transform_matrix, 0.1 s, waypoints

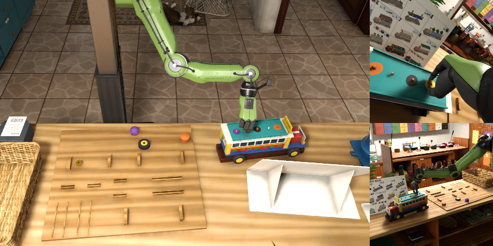R 481 -552 165, 0 5 -100, -13 -99 -4, 9, tips 7 30 124, 17 63 125, 7 45 69, -10 42 62. Base. Camera 105 -1492 1172, 9 69 -72, 100 -8 4
matrix: 0.991 -0.135 0.000 0.481 -0.135 -0.990 0.045 -0.552 -0.006 -0.045 -0.999 0.165; gripper: 0.009; thumb: 0.007 0.030 0.124; index: 0.017 0.063 0.125; middle: 0.007 0.045 0.069; ring: -0.010 0.042 0.062
base: 0.000 0.000 0.000

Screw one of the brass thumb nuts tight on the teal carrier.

matrix: 0.989 -0.147 -0.006 0.479 -0.147 -0.988 0.049 -0.552 -0.013 -0.047 -0.999 0.166; gripper: 0.014; thumb: 0.017 0.026 0.124; index: 0.015 0.069 0.125; middle: 0.007 0.045 0.068
base: 0.001 0.000 -0.001
